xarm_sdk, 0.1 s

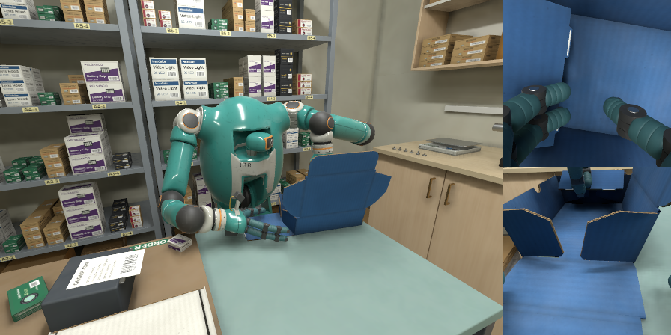R 469 -79 28, 2 97 -25, 100 -1 2, 126, tips 0 -78 144, 12 76 145, -12 76 145. L 463 109 63, 14 2 -99, -4 -100 -3, 27, tips 0 22 146, 12 -21 147, -12 -21 147. Base. Camera 1036 -342 392, -90 33 -30, 35 94 -3
right.set_servo_cartesian([468.7, -78.9, 28.2, 175.2, -75.7, 93.9])
right.set_gripper_position(850)
right.move_thumb(0.0, -77.6, 144.1)
right.move_index(11.5, 76.4, 144.8)
right.move_middle(-11.5, 76.3, 145.2)
left.set_servo_cartesian([462.8, 109.3, 62.9, -178.5, -7.9, -2.5])
left.set_gripper_position(179)
left.move_thumb(0.0, 22.2, 145.5)
left.move_index(11.5, -21.5, 146.6)
left.move_middle(-11.5, -21.4, 146.8)
base.move(0.0, 0.0, 0.0)

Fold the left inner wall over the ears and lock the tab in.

right.set_servo_cartesian([467.2, -76.4, 27.2, 175.2, -75.7, 93.4])
right.move_thumb(0.0, -85.6, 139.1)
right.move_index(11.5, 84.3, 140.8)
right.move_middle(-11.5, 84.3, 140.2)
left.set_servo_cartesian([462.8, 109.3, 61.6, -178.4, -7.8, -2.5])
left.set_gripper_position(180)
left.move_thumb(0.0, 22.3, 145.8)
left.move_index(11.5, -21.6, 146.4)
left.move_middle(-11.5, -21.3, 146.8)
